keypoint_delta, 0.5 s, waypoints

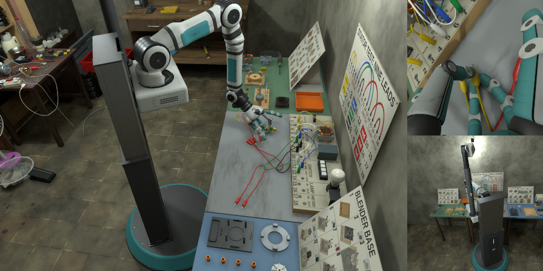R 261 994 1162, 66 62 -43, -52 79 33, 8, tips 0 -11 143, 99 -32 140, 8 9 144, -9 9 143, -99 -32 140. Base. Camera 1017, -5 66 75, 100 7 0

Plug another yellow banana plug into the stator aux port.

R491440505494508502502495497t500516489i494502504m488487489r512487489l508502505 B500500500
